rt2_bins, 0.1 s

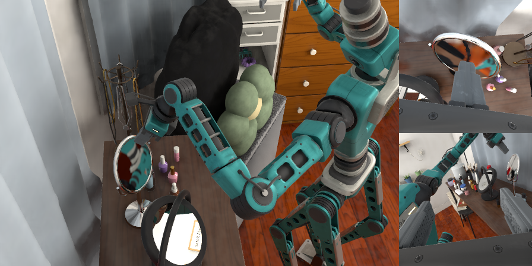R 383 -60 499, -33 93 -15, 94 31 -13, 94. L 412 538 367, 45 26 -85, 50 -87 0, 0. Camera -220 1091 1263, 43 -54 -73, -78 -63 1

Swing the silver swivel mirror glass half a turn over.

0 128 128 128 128 128 128 0 137 131 117 126 129 128 254
